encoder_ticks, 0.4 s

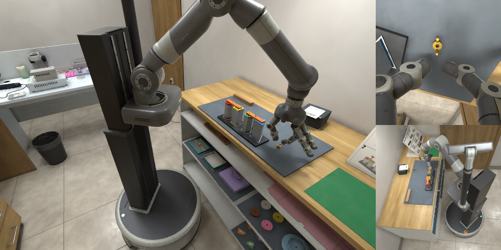R joints -5 40 -5 94 -10 54 15, 648 8 72, -1 0 -100, 85 -52 0, 13, tips 0 -22 175, 30 120 161, 0 15 176, -30 123 158. Torso joints 775. Base. Camera 406 -704 605, -20 79 -58, 97 23 -2
1994,2502,1987,3117,1936,2667,2213,13,0,-22,175,30,120,161,0,15,176,-30,123,158,775,0,0,2048

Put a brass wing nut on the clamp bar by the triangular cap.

1995,2510,1989,3120,1941,2653,2215,18,0,-22,176,30,124,158,0,20,178,-30,125,158,775,0,0,2048
